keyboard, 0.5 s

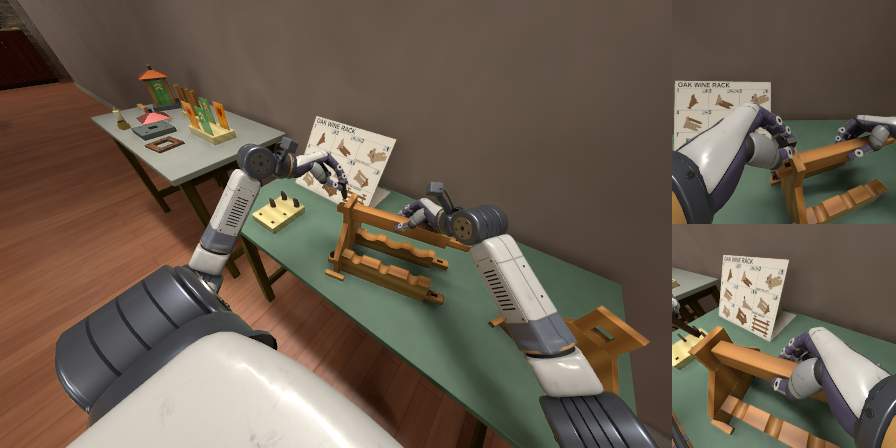R 178 432 455, -61 76 25, 36 -1 93, 23, tips 15 26 124, 20 64 126, 4 64 125, -13 63 122, -28 61 109. L 10 345 514, 70 71 -11, -41 26 -88, 4, tips 16 -38 124, 24 -57 126, 7 -57 125, -10 -43 56, -22 -42 51. Base. Head 40 44. Camera 1421, 0 69 72, 100 0 0

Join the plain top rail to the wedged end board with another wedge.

R> a2 w2 x15 little -1 0 0 L> f4 l1 x4
